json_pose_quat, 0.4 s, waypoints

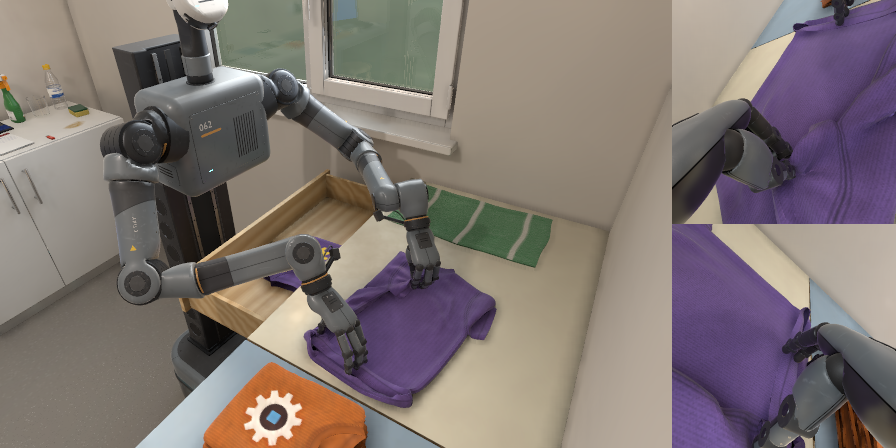R 572 -146 158, 0 -10 -100, 99 -16 2, 96, tips 16 -13 122, 29 106 123, 6 107 124, -18 107 121. L 606 128 156, 0 0 -100, -80 59 0, 0, tips 15 -38 124, 24 -51 125, 6 -51 125, -13 -48 121. Base. Camera 957 -645 911, -51 65 -57, 80 61 -2
{"right": {"position": [0.572, -0.146, 0.158], "rotation": [0.037, 0.761, 0.647, -0.031], "gripper": 0.096, "thumb": [0.016, -0.013, 0.122], "index": [0.029, 0.106, 0.123], "middle": [0.006, 0.107, 0.124], "ring": [-0.018, 0.107, 0.121]}, "left": {"position": [0.606, 0.128, 0.156], "rotation": [0.002, 0.451, -0.893, -0.001], "gripper": 0.000, "thumb": [0.015, -0.038, 0.124], "index": [0.024, -0.051, 0.125], "middle": [0.006, -0.051, 0.125], "ring": [-0.013, -0.048, 0.121]}, "base": [0.000, 0.000, 0.000]}

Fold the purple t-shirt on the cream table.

{"right": {"position": [0.572, -0.146, 0.156], "rotation": [0.029, 0.761, 0.647, -0.032]}, "left": {"position": [0.608, 0.126, 0.156], "gripper": 0.040, "thumb": [0.016, -0.007, 0.125], "index": [0.027, -0.083, 0.126], "middle": [0.006, -0.083, 0.126], "ring": [-0.017, -0.088, 0.123]}, "base": [0.000, 0.000, -0.001]}
